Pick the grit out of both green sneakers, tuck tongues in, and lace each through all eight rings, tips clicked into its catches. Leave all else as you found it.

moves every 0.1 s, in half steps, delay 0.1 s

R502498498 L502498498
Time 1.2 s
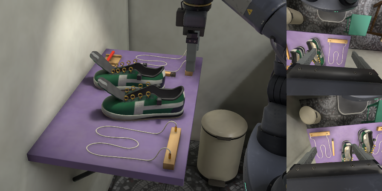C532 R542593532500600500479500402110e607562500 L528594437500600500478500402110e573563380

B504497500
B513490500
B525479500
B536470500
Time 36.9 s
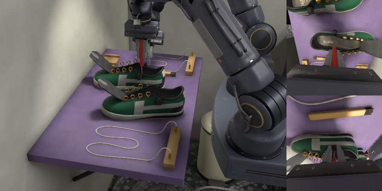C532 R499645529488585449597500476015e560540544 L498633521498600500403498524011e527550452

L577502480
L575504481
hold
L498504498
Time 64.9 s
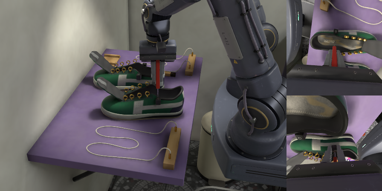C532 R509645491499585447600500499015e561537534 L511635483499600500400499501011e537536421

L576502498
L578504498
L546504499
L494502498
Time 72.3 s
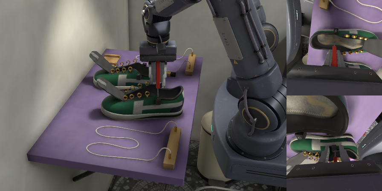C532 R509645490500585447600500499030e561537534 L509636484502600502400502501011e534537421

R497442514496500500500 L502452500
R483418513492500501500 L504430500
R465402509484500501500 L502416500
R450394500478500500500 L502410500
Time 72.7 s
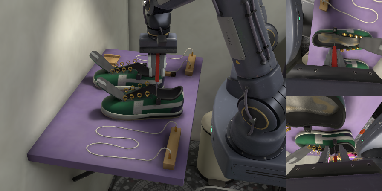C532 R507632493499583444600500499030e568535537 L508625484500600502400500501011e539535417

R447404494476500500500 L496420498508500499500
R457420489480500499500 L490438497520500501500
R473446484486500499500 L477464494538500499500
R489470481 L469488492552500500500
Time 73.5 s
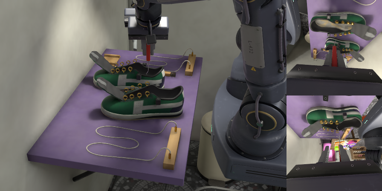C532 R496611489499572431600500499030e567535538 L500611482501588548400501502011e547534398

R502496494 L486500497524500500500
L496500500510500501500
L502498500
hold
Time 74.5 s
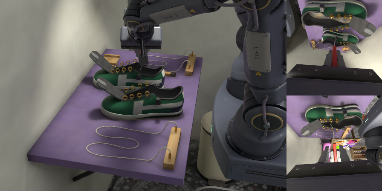C532 R496610488499572431600500499030e567535537 L496611482501577564400500501011e548535394

hold
R502504494
R501512488
R503520482
R502522478e487500487
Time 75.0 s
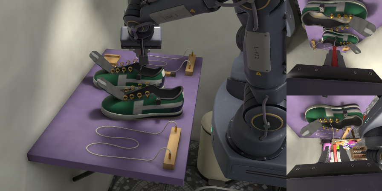C532 R496612486499572431600500499030e566535537 L496611482501577564400500501011e548535394

R503520480500500502500
R501514486
R502506494
hold
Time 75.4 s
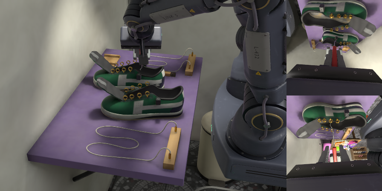C532 R496616483499572431600500499030e564535535 L496611482501577564400500501011e547534394

hold
hold
R502498500500500500470
hold
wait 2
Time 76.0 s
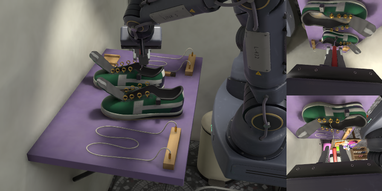C532 R496616483499572431600500499016e564535535 L496611482501577564400500501011e547534394

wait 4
L502500500500500500519
hold
hold
hold
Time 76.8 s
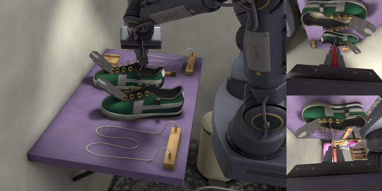C532 R496616483499572431600500499011e564535535 L496611482501577564400500501011e547534394

hold
hold
R502502502 L504490494
R503508508 L503476482
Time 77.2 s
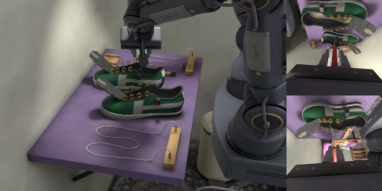C532 R496616483499572431600500499011e564535535 L496611482501577564400500501030e547534394

R501516516500504500500 L502460468
R500520524502508498500 L499448456
R493520537504522494500 L495452460498500500500
R482512549509544487500 L490474475496500500500
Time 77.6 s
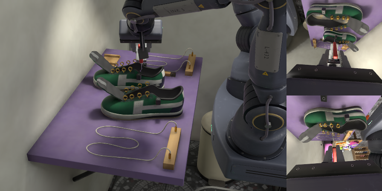C532 R495620487496573432600498492011e564536536 L495602474500577564400500501030e555533391

R471506564513564481500 L485494491494500500500
R467500571515576479500 L482506499494500502500
R469500572515580479500 L480510503494500502500
R469498572515580479500 L480510503494498502500
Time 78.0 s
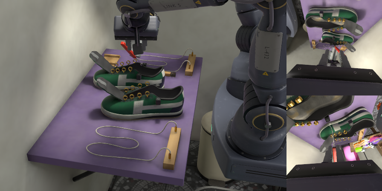C532 R489621500478580444586489450011e569534536 L492602473500579561400499501030e553534392

R469498576514582477500 L480510503492498503500
R471498576514580477500e501492460 L482512503492500503500
R473498574514580477500 L480512503492500503500
R473500574514582477500 L480512503494500502500
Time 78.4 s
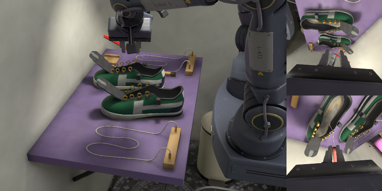C532 R483621516466589469542485410011e572532531 L487604474498582557400497501030e549534394

R473504576510582477500 L476512504492500503500
R477510576506582477500 L472514506490498503500
R477518574500582478500 L466518506488498503500
R479524570495580480500 L460522507486498505500
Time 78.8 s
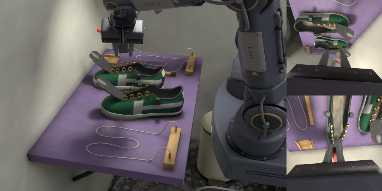C532 R477623533473596495476489404011e562534518 L481608475496586551400496500030e542536398

R479534570487582483500e424538471 L452526507484500505500
R479542566483582487500e423542488 L449526510484500505500
R479546564479582487500e424548506 L445528510482498505500
R477548564477582490500 L443530510480498507500
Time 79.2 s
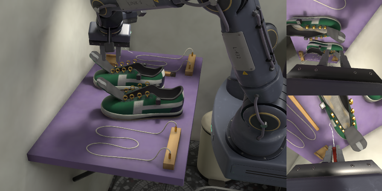C532 R473630546482598498430486430011e550540515 L471613476494591542400493501030e535538402

R476550562477580490500 L445530510480498505500
R477550564477582490500 L442530508480498505500
R478550560477580490500 L442528508482498505500
R478550552479572491500 L451526510484498505500
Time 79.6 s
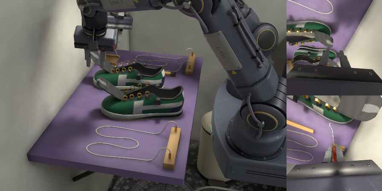C532 R468641559487599490402486483011e535551520 L459620479490595529401489501030e525542412

R481554538485556493500 L462520507488500505500
R485560519492534497500 L478512504492500505500
R492556503496516500500 L490502499
R496546494
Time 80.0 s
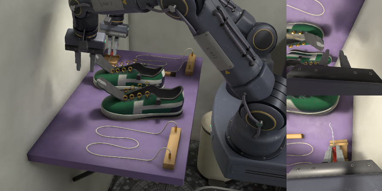C532 R464653566487598485402490519011e527563527 L452623480487597521401486501030e519547419

R498530494e484522495 L502498498500500500500
R498518496e488518495
R500506498 L502500500
R500506498
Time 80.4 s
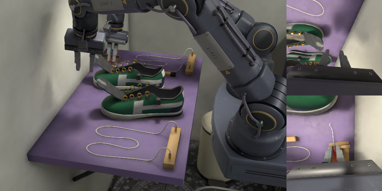C532 R463658565486598485403490520011e524566527 L452623480487597521401486501030e519547420

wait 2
R502504498500500500514 L500498500500500500470
R502500498
R504486502
R506466502502496500500
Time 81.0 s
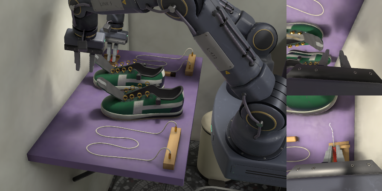C532 R463658565487598485403490520023e524566527 L451623480487597521401486501030e519547420

R507436491508484501500
R506418475514468501500 L504498498
R503412458520450501500
R498414448524436500500
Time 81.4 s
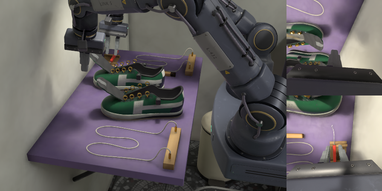C532 R464647563488599488401489509025e528560524 L451623480487597521401486501000e519547420

R492418440528430502500
R486426441528432504500e526472448
R474440440527428506500e521480452
R462454441527426510500
